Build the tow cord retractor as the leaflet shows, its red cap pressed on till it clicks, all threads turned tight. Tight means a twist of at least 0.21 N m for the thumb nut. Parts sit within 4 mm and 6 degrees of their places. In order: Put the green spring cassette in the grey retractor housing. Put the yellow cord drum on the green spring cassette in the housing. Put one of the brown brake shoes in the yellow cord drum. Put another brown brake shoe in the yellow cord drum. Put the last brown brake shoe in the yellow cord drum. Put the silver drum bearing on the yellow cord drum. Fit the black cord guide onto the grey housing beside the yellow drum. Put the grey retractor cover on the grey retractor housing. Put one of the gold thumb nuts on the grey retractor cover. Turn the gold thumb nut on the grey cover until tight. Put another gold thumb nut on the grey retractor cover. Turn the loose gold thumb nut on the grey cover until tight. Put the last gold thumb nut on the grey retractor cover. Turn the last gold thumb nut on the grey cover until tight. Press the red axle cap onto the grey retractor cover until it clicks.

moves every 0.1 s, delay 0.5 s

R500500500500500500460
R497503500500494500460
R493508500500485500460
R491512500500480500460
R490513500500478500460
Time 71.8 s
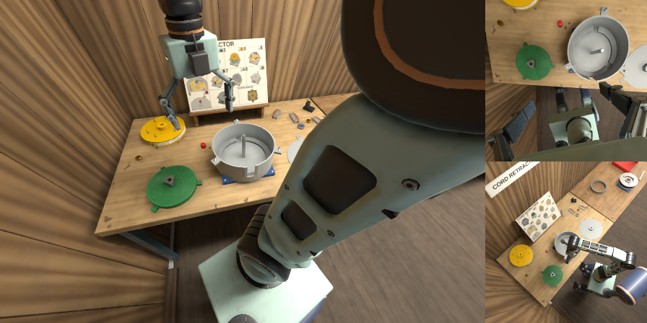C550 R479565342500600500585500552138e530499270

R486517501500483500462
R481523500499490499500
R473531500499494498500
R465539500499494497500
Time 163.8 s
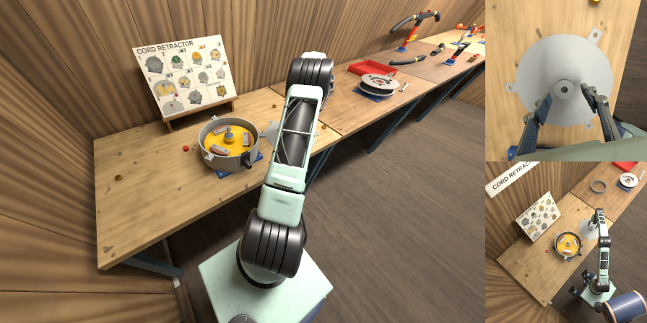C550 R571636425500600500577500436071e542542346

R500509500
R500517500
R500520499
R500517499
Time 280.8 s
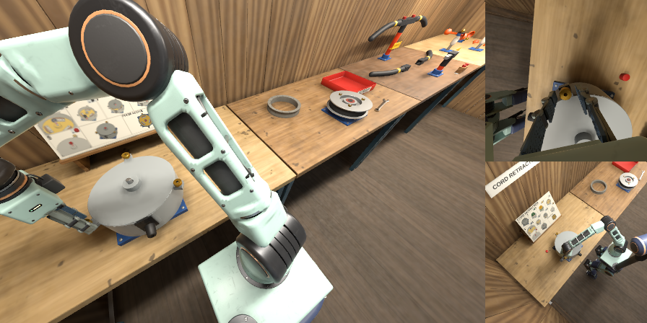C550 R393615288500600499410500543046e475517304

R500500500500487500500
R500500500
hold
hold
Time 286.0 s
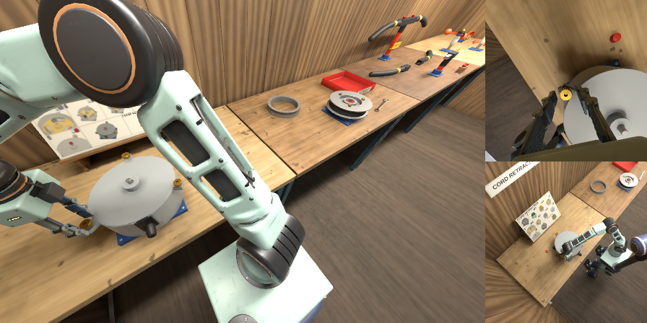C550 R393615288499600500457500590046e475514298

R500500500501441500500
R499500500500444500472e498513519
R500500500500464500500
R500500500500487500500
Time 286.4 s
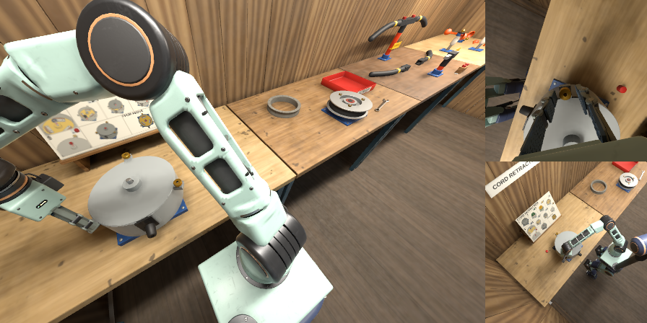C550 R392615288500600499403500522046e475518306

hold
R500500500
hold
R499500499500504500500
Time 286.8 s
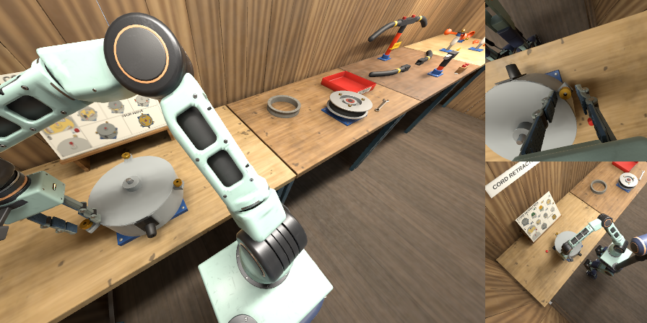C550 R392615288500600499418499443045e474522314

R499500499500525500500
R499500499500548501500
R499500499500559501500
R499500499500560501500
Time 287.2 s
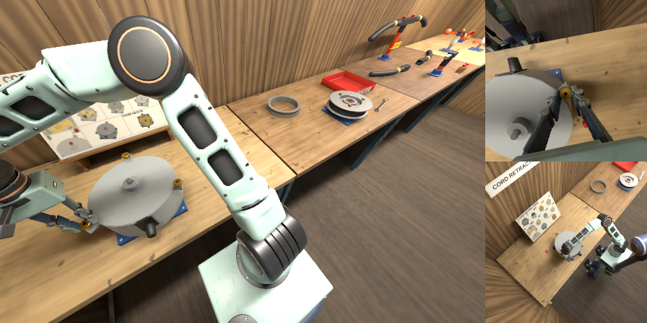C550 R392615288500600499420499439026e474523315

R498500499499561501500
R498500499499561501500
R498500499500561501500
R498500499500561500500
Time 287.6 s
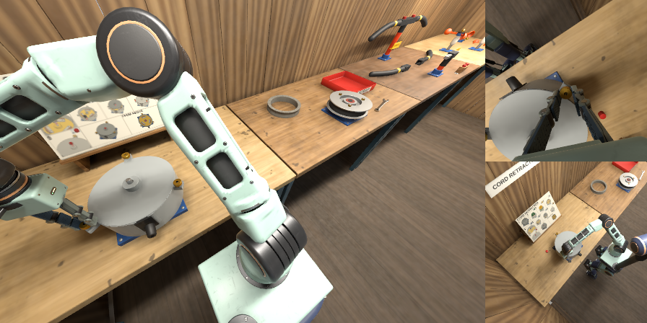C550 R393615288500600500402500482026e474521311

R498500499500561501500e500495487
R498499500500560501504
R498499500500562501500
R498499500500561501500
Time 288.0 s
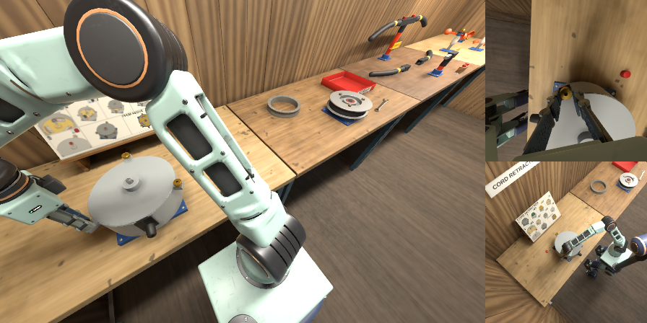C550 R393615288500600499425500566025e475516303

R498499500500561501500
R498499500500562501500
R498499500500562501500
R498499500500561501500
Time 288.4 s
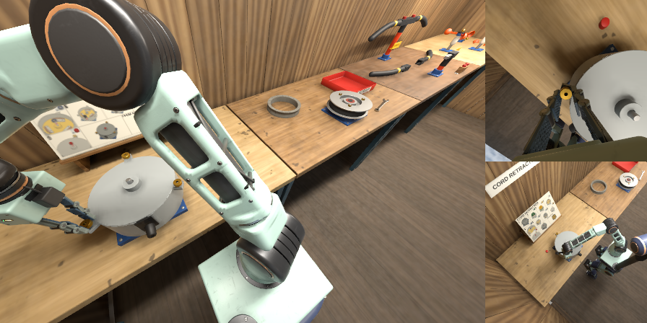C550 R393615288500600499504501600025e475514297

R498499500500560501500
R498499500500561501500
R498499500500561501500
R499499500500561501500
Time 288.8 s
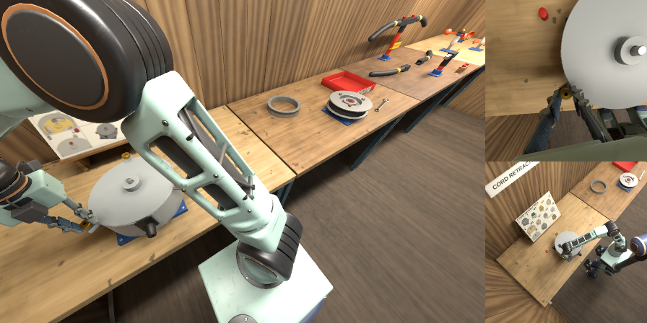C550 R393615288500600499581500558025e475512291

R499499500500561501500
R499499500500557500500
R499499500500535500500
hold
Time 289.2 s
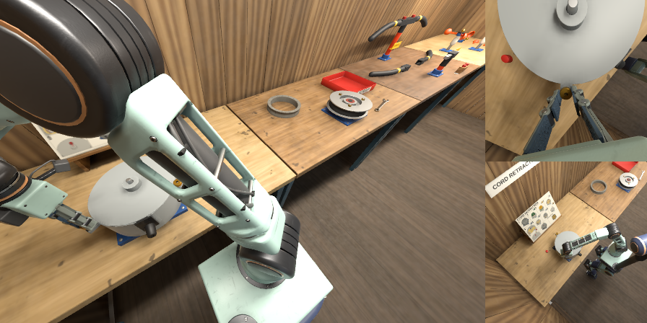C550 R393615288500600499596500473025e474512285

hold
R499499499500500501500
hold
hold
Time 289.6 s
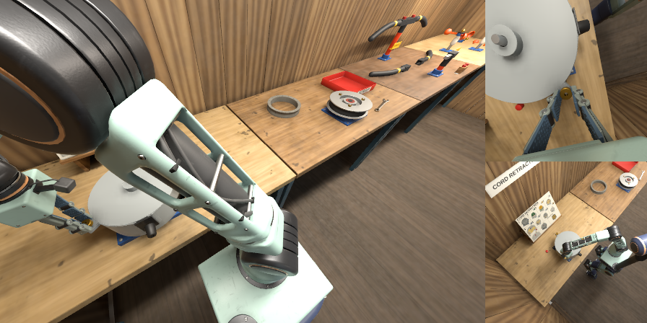C550 R393615288500600499544499410025e474511280

R499499500500475500521
R499499500500450500500
R500500500501439500500
R501500500501439500500
R501500500500440500500e502501515
R500500501500441500500
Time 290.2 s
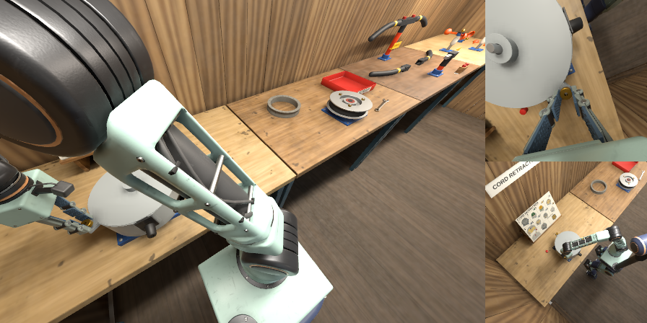C550 R393615288500600499540499408025e474511280

R500500501500440500500
R500500499500439500500
R500500500500441500500
R500500501501440500500
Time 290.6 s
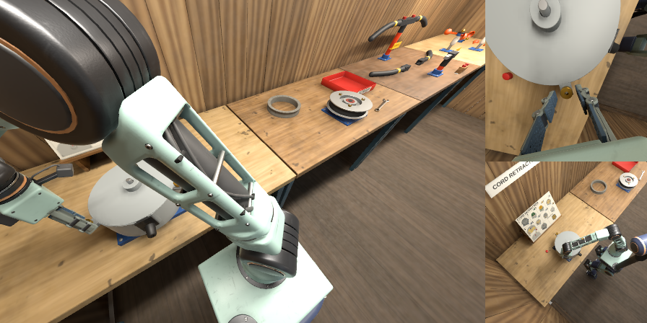C550 R392615288500600500594500466046e474511284

R500500500501440500500
R500501500500440499500
R500501501500440499500e500506518
R500500501500440500500
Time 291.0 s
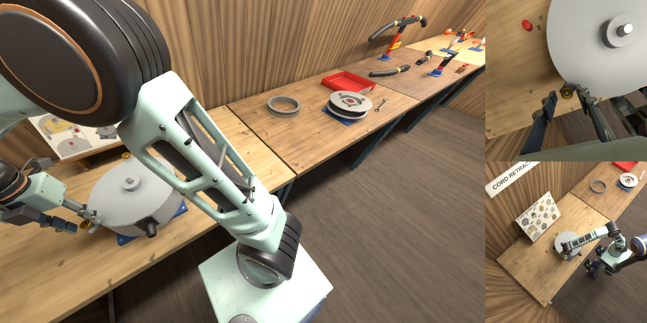C550 R392615288499600499585501553046e475512290

R501500500500440500500
R500500499501440500500
R500500500501439500500
R500500500500441499500
